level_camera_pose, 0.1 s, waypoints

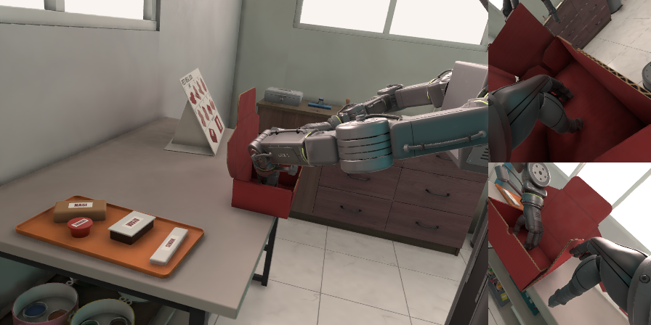R 227 342 1126, -41 91 -6, -90 -42 -15, 81, tips 13 -10 103, 18 87 105, 4 89 105, -10 90 102, -23 87 86. L 124 447 978, -1 100 2, -28 1 -96, 44, tips 12 -12 104, 18 -67 105, 3 -70 105, -10 -68 102, -23 -69 92. Base. Camera 1261, 4 34 94, 99 -12 0
R557586531459591494410458485081t500500500i500500500m500500500r500500500l500500500 L531612495499600502472501404044t500500500i500500500m500500500r500500500l500500500 B500500500

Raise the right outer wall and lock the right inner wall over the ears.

R554585528471595491409470473080i500503499m499500501l500501499 L532615494500600500472500404037t501493499i501493501m500507500l501499500 B500501500
